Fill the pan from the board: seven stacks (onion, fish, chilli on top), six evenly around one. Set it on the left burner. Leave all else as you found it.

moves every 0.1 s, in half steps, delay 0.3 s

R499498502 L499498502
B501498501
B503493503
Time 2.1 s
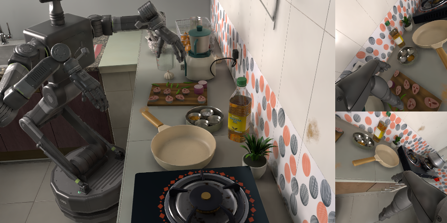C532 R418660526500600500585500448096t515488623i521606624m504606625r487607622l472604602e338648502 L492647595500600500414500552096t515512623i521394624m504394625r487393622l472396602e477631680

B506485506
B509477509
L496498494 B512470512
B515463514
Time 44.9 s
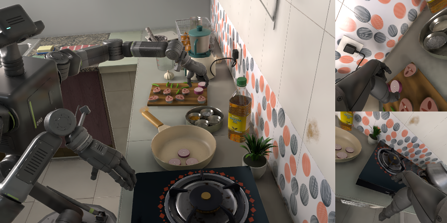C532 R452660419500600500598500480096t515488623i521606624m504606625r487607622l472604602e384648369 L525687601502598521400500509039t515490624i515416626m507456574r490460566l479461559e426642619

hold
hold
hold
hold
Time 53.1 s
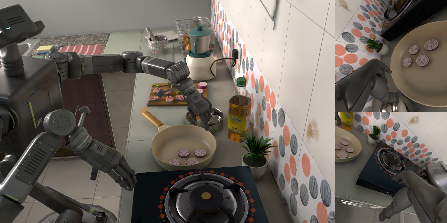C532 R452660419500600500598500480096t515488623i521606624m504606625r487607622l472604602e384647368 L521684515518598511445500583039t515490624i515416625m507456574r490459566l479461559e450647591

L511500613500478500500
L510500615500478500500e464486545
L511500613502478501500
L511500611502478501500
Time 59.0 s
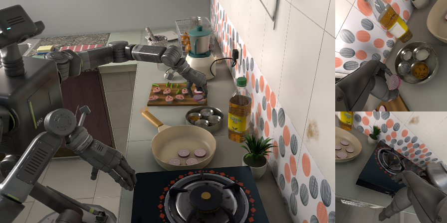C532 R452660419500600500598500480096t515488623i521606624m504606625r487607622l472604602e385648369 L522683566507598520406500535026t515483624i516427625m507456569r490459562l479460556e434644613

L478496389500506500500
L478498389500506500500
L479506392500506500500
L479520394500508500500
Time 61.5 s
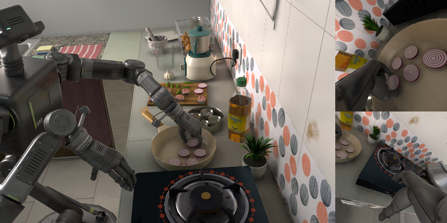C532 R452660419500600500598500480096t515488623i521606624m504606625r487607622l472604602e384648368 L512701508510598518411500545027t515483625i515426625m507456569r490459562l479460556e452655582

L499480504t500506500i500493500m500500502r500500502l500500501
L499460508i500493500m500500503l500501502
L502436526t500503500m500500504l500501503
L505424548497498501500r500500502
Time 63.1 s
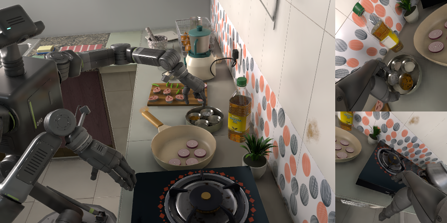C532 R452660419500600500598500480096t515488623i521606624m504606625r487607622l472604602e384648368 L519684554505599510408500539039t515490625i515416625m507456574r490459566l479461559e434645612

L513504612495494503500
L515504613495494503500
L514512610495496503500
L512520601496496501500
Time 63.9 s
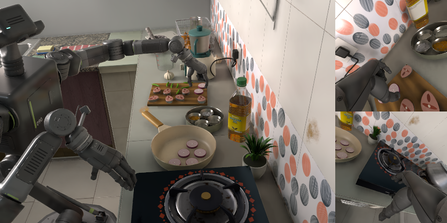C532 R452660419500600500598500480096t515488623i521606624m504606625r487607622l472604602e384648369 L526688603500600501405500531039t515490625i515416625m507456574r490459566l479461559e426643619

hold
hold
hold
L498498499
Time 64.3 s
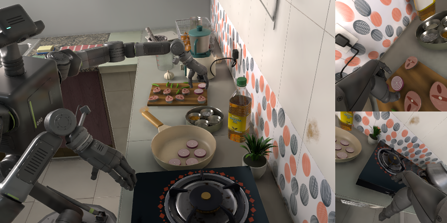C532 R452660419500600500598500480096t515488623i521606624m504606625r487607622l472604602e384648369 L526694609500600500404500529039t515490625i515416625m507456574r490459566l479461559e426645618

L498506499t500496500i500505500
L498522499
L497528497t500496500i500505500
L497520497t500496500i500505500
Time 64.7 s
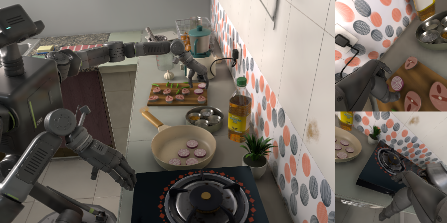C532 R452660419500600500598500480096t515488623i521606624m504606625r487607622l472604602e384648369 L526694609500600500404500530039t515490625i515417625m507456574r490459566l479461559e426645618

L498506499i500505500
Lt500496500i500505500
Lt500496500i500505500
Lt500499500i499500500
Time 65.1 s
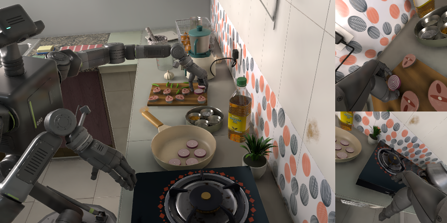C532 R452660419500600500598500480096t515488623i521606624m504606625r487607622l472604602e384648369 L526698609500600500404500530030t515485625i515423625m507456574r490459566l479461559e426646618

L498496499t500497499i500504499r500500499l500500499
L497488501m500500498r500500498l500500498
L498472499t500496500i501505500m500500497r500500497
L498452499t500496500l500500498
L499452497i500503500m500500498r499500498
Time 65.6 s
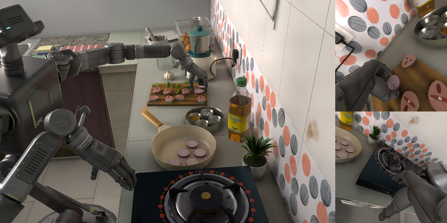C532 R452660419500600500598500480096t515488623i521606624m504606625r487607622l472604602e384648369 L526698609500600500404500530028t515483625i515425625m507456574r490459566l479461559e427646618

L496470499
hold
hold
hold
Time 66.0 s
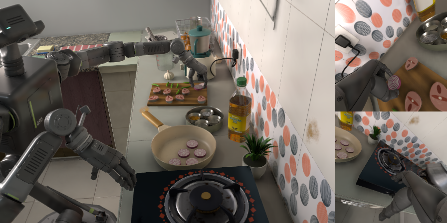C532 R452660419500600500598500480096t515488623i521606624m504606625r487607622l472604602e384648369 L526691609500600500404500529027t515483625i515427626m507456571r490459563l479461557e426644618

Lt500495499i501505499m500500499l500499499
L499496497
L497496495
hold
hold
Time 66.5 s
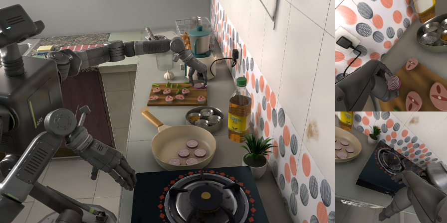C532 R452660419500600500598500480096t515488623i521606624m504606625r487607622l472604602e384648369 L526691609500600500404500530026t515483624i515427626m507456570r490459562l478460556e426644619

hold
L491486472500512500500
L481474443500524500500e494488506
L474468420500534500500
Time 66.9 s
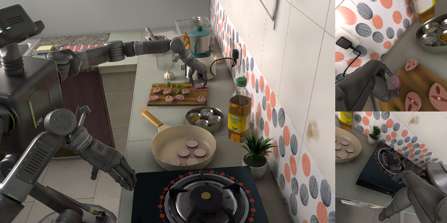C532 R452660419500600500598500480096t515488623i521606624m504606625r487607622l472604602e384648369 L526691609500600500404500530026t515482624i515428625m507456569r490459562l478460556e426644619

L471472410500538500500
L469480403500540500500
L469486403500540500500
L469488403500540500500
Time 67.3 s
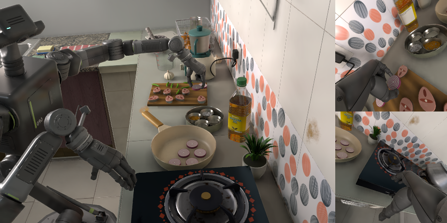C532 R452660419500600500598500480096t515488623i521606624m504606625r487607622l472604602e384648369 L523687599500600500410500543025t515482624i515428625m507456569r490459562l478460556e426642619

L469490403500542500500
L470494401498542499500
L470496406497540501500e523502480
L469496403499540502500e530504474
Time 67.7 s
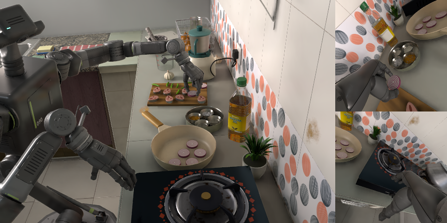C532 R452660419500600500598500480096t515488623i521606624m504606625r487607622l472604602e384648369 L517684580500600501425500567025t515482624i515428625m507456569r490459562l478460556e427643618

L470494406500540500500
L469494403500540500500
L469494405500540500500
L469494403500540500500
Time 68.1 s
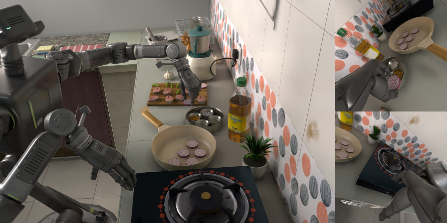C532 R452660419500600500598500480096t515488623i521606624m504606625r487607622l472604602e385648369 L511684557500600500451500587025t515482624i515428625m507456569r490459562l478460556e432645614

L470496406500540500500
L470500406498540499500e539506448
L470506406497540501500e538506443
L472516408500540500500
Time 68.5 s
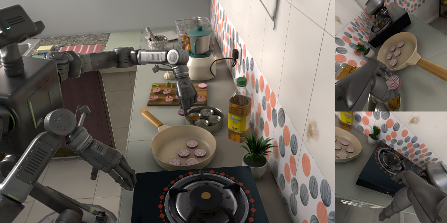C532 R452660419500600500598500480096t515488623i521606624m504606625r487607622l472604602e384648369 L505683539500600500475500597025t515482624i515428625m507456569r490459562l478460556e439648606

L470532412500538500500
L476554427500534500500
L482570447500526500500
L489564471500516500500
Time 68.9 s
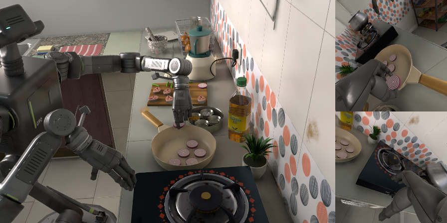C532 R452660419500600500598500480096t515488623i521606624m504606625r487607622l472604602e384647369 L499686517500600500508500600025t515482624i515428625m507456569r490459562l478460556e447649594

L495546490498506499500
L498522499498502499500
hold
hold
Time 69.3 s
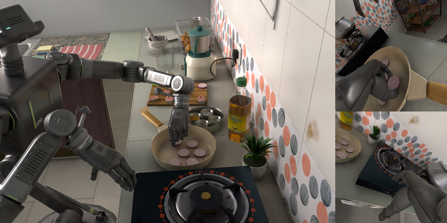C532 R452660419500600500598500480096t515488623i521606624m504606625r487607622l472604602e384647369 L496698508500600500524500597025t515482624i515428625m507456569r490459562l478460556e450656584

hold
hold
L499498502
L501498504
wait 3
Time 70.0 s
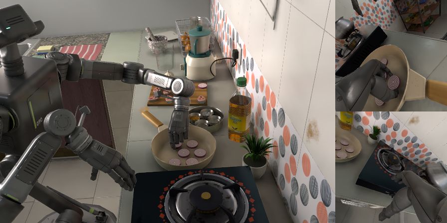C532 R452660419500600500598500480096t515488623i521606624m504606625r487607622l472604602e384647368 L496701507500600500524500597025t515482624i515428625m507456569r490459562l478460556e450657583

L497500501t501498500i500502500
Lt500501500i500501500
Li500499500
Lt500502500i500498500
Lt500502500i500497500
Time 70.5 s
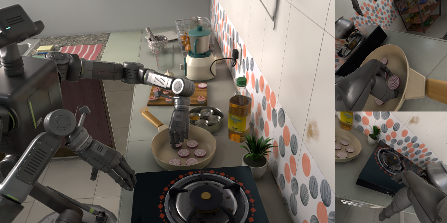C532 R452660419500600500598500480096t515488623i521606624m504606625r487607622l472604602e384647368 L496701508500600500524500597025t515482624i515428625m507456569r490459562l478460556e450657584

L499496502t500503500i500497500
L499480502t500507500i500492500m500500502r500500502l500500501
L499458504501498498500t500505500i500492500m500500503l501501502
L501430511501494498500m500500504r500500502l501501503e505466516
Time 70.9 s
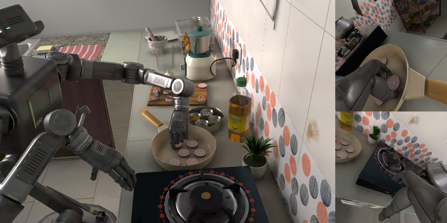C532 R452660419500600500598500480096t515488623i521606624m504606625r487607622l472604602e384647369 L496701508500600500524500597029t515485624i515425625m507456569r490459562l478460556e450657584

L504412525501488498500r500500502e502456526
L514418553499478497500
L522442579499472497500m499500501r500500501l500500501
L530472601499466496500r500500501
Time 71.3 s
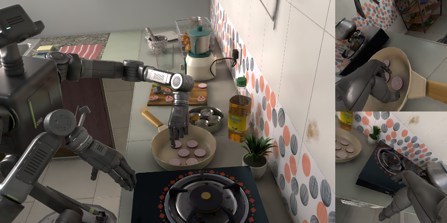C532 R452660419500600500598500480096t515488623i521606624m504606625r487607622l472604602e384648368 L496695508501600500523500597038t515490624i515417625m507456571r490459564l479460557e450654585

L531490608500464494500m500500501
L533502610500462494500
L531502608501464496500e458488557
L531500608502464494500e459484552
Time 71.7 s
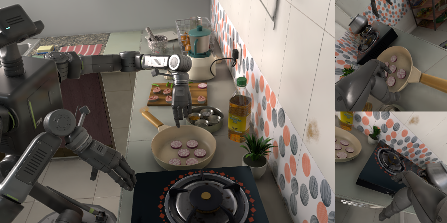C532 R452660419500600500598500480096t515488623i521606624m504606625r487607622l472604602e384647368 L501681523503600500504500600039t515490624i515416625m506457574r490460566l478461559e446648596

L531500608502464494500
L531502608502464494500
L531502608502464494500
L532500606502464494500
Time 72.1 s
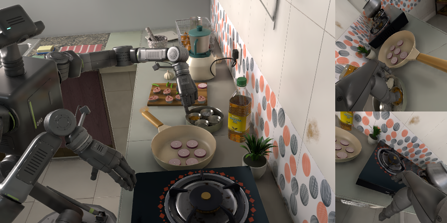C532 R452660419500600500598500480096t515488623i521606624m504606625r487607622l472604602e384648368 L508681546507600502477500597039t515490624i515416625m506457574r490460566l478461559e437646608

L532500606504462495500
L532502606504462495500
L533500608504462495500
L532500606504464495500e490488509
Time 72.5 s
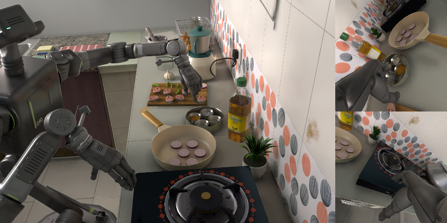C532 R452660419500600500598500480096t515488623i521606624m504606625r487607622l472604602e384648369 L514682566509599504456500590039t515490624i515416625m506457574r490460566l478461559e430644615

L532500606506464496500e496488505
L530502605506464496500e502492501
L531506603506464496500e506498496
L531514601506464496500e514500490
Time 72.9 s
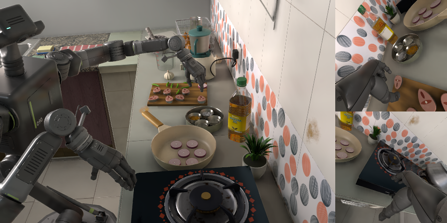C532 R452660419500600500598500480096t515488623i521606624m504606625r487607622l472604602e384648369 L522683591510599510431500572039t515490624i515416625m506457574r490460566l478461559e427643618

L530528594505464497500
L521540564505474497500
L510546533505484497500
L503530509
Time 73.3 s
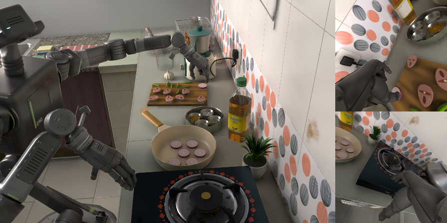C532 R452660419500600500598500480096t515488623i521606624m504606625r487607622l472604602e384648369 L528684611510598515416500555039t515490624i515416625m506457574r490460566l478461559e429642617

L498510499
L499498497
hold
hold
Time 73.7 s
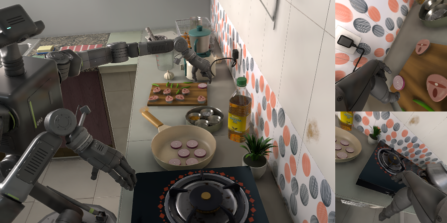C532 R452660419500600500598500480096t515488623i521606624m504606625r487607622l472604602e384648369 L532693623508598519408500540039t515490624i515416625m506457574r490460566l478461559e431645615

hold
hold
L497496497
L496496494
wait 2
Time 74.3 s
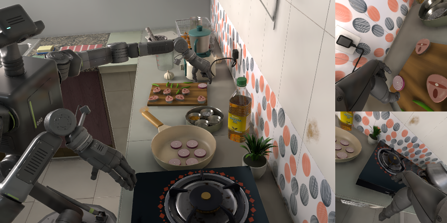C532 R452660419500600500598500480096t515488623i521606624m504606625r487607622l472604602e384648369 L533694623508598519408500540039t515490624i515416625m506457574r490460566l478461559e431645615

L498496499
hold
L498504499t500495500i500505500
L498522499
L498528499t500495500i500505500
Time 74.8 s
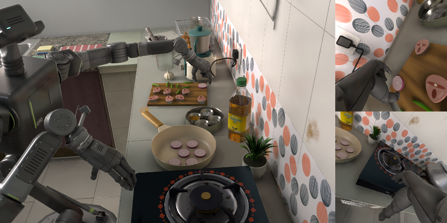C532 R452660419500600500598500480096t515488623i521606624m504606625r487607622l472604602e384648369 L532693622508598519408500540039t515490624i515416625m506457574r490460566l478461559e430645615

L498520499t500496500i500505500
L498506499t500496500i500505500
Li500505500
Lt501496500i500505500
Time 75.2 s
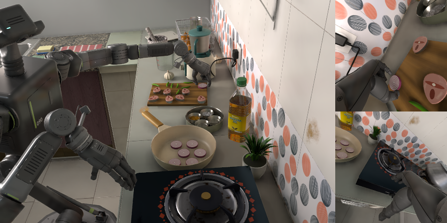C532 R452660419500600500598500480096t515488623i521606624m504606625r487607622l472604602e384648369 L532698622508598519408500540031t515485624i515422625m506457574r490460566l478461559e431646615

Lt501498500i500503500m500500499
L498494499t501497500i500503499m500500497r500500498l501500498
L498486499t500495500i500504499r500500497
L498472499m500500497l500500497
L496452501m500500498r500500498
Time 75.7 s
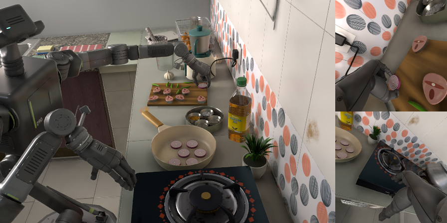C532 R452660419500600500598500480096t515488623i521606624m504606625r487607622l472604602e384648369 L532698622508598519408500540028t515484624i515426626m506457574r490460566l478461559e431647614

L496454499
L498472499
L499492497
hold
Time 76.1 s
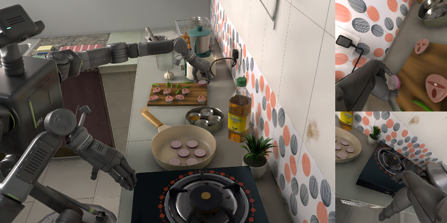C532 R452660419500600500598500480096t515488623i521606624m504606625r487607622l472604602e384648369 L532692623508598519408500540026t515483625i515426625m507456570r490460563l478461556e430645615

hold
L487484470500510500500
L475470437500520500500
L465466410500528500500
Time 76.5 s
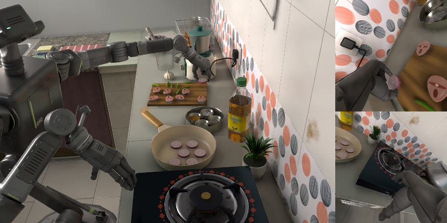C532 R452660419500600500598500480096t515488623i521606624m504606625r487607622l472604602e384648369 L532691623508598519408500540026t515482625i515426625m507456570r490460562l478461556e430644615

L461472396500532500500e474488521
L458480391500534500500
L459486389497532501500
L458492387497532501500
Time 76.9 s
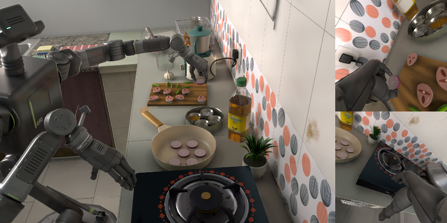C532 R452660419500600500598500480096t515488623i521606624m504606625r487607622l472604602e384648369 L527686609511598518415500553026t514482625i515426625m507456570r490460562l478461556e427643619

L459494389500530500500
L459494389500530500500
L457494389497530501500
L458496391497530501500e515504488
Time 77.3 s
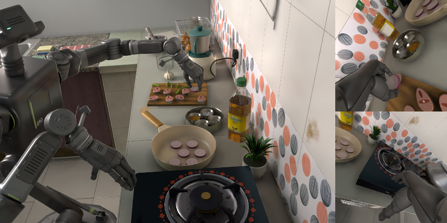C532 R452660419500600500598500480096t515488623i521606624m504606625r487607622l472604602e385648369 L519684586515598515430500571026t514482625i515426625m507456570r490460562l478461556e424642621

L458496391500530500500e520504484
L459494389500530500500e526506479
L459496389500530500500
L459494389498530499500
